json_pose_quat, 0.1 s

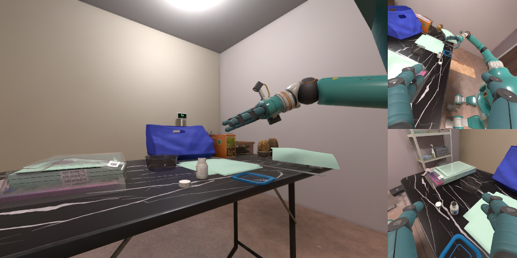R 485 -403 159, 58 71 -39, 77 -64 0, 112, tips 0 -66 146, 12 64 147, -12 64 147. L 511 98 350, -11 -91 -41, -92 -6 39, 113, tips 0 66 146, 12 -64 147, -12 -64 147. Camera 158 -50 128, 83 -56 4, -56 -83 0
{"right": {"position": [0.485, -0.403, 0.159], "rotation": [0.237, -0.755, -0.355, -0.498], "gripper": 0.112, "thumb": [0.000, -0.066, 0.146], "index": [0.012, 0.064, 0.147], "middle": [-0.012, 0.064, 0.147]}, "left": {"position": [0.511, 0.098, 0.350], "rotation": [0.475, 0.679, -0.493, 0.264], "gripper": 0.113, "thumb": [0.000, 0.066, 0.146], "index": [0.012, -0.064, 0.147], "middle": [-0.012, -0.064, 0.147]}}

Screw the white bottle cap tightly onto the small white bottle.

{"right": {"position": [0.485, -0.402, 0.149], "rotation": [0.241, -0.749, -0.347, -0.510], "gripper": 0.097, "thumb": [0.000, -0.058, 0.146], "index": [0.012, 0.054, 0.147], "middle": [-0.012, 0.054, 0.147]}, "left": {"position": [0.512, 0.073, 0.332], "rotation": [0.464, 0.748, -0.394, 0.264], "gripper": 0.097, "thumb": [0.000, 0.058, 0.146], "index": [0.012, -0.053, 0.147], "middle": [-0.012, -0.053, 0.147]}}
